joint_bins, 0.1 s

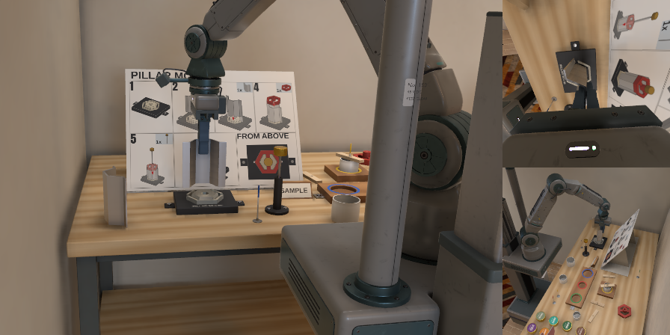R joints -38 28 1 100 0 51 -51, 458 323 943, 0 1 -100, 100 0 0, 3. Torso joints 490. Base. Camera -692 461 1239, 94 -20 -28, -20 -98 4

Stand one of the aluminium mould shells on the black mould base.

128 129 128 128 128 127 128 1 128 128 128 128
